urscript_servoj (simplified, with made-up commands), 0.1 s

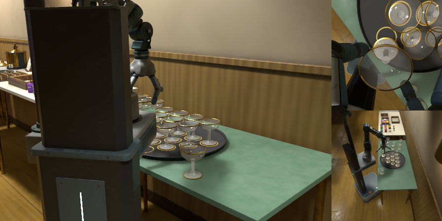R joints -50 81 -3 138 1 45 81, 379 1 918, -1 -1 -100, -37 -93 1, 81, tips 0 -52 157, 126 0 136, 0 49 158, -126 0 136. Torso joints 584. Base. Camera -918 -350 1227, 95 19 -26, 19 -98 -2
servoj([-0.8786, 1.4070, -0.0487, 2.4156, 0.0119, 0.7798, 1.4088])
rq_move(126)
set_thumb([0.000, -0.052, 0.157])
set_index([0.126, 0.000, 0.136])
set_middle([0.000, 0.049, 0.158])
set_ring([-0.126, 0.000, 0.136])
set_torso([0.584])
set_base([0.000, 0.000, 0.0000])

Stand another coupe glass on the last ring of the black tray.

servoj([-0.8848, 1.4029, -0.0441, 2.4201, -0.0020, 0.7675, 1.4342])
rq_move(149)
set_thumb([0.000, -0.047, 0.157])
set_middle([0.000, 0.042, 0.157])
set_base([0.000, 0.000, 0.0002])
